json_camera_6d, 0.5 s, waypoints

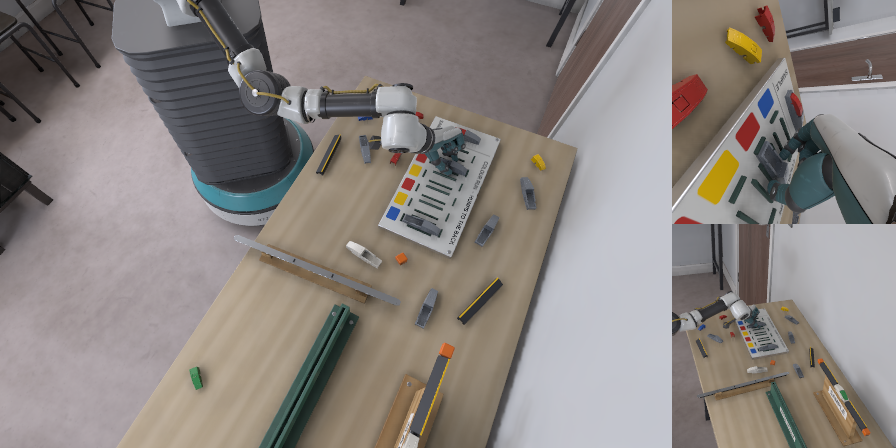R 286 -150 958, 58 61 54, 48 -79 38, 18, tips 14 23 124, 15 67 125, 7 45 62, -10 42 56, -22 41 51. Base. Camera 825, -4 -45 -89
{"arm": {"position": [0.286, -0.150, 0.958], "rotation": [-0.659, -0.037, 0.751, 0.481, -0.789, 0.382], "gripper": 0.018, "thumb": [0.014, 0.023, 0.124], "index": [0.015, 0.067, 0.125], "middle": [0.007, 0.045, 0.062], "ring": [-0.010, 0.042, 0.056], "little": [-0.022, 0.041, 0.051]}, "base": [0.000, 0.000, 0.000]}

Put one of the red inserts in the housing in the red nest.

{"arm": {"position": [0.284, -0.170, 0.920], "rotation": [-0.659, -0.037, 0.752, 0.480, -0.790, 0.382], "gripper": 0.017, "thumb": [0.015, 0.025, 0.124], "index": [0.015, 0.068, 0.125], "middle": [0.006, 0.045, 0.069], "ring": [-0.010, 0.040, 0.062], "little": [-0.022, 0.039, 0.056]}, "base": [0.000, 0.000, 0.000]}
